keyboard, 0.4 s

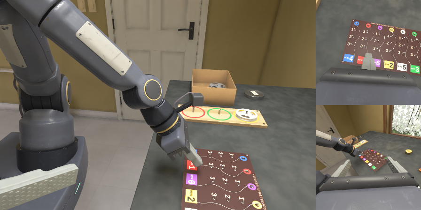R -48 160 95, 64 30 70, 71 13 -70, 110. L 97 360 377, 58 81 -4, -7 0 -100, 0. Camera 407, 0 47 88, 100 0 0

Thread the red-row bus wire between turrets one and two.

L> d9 r18 w25
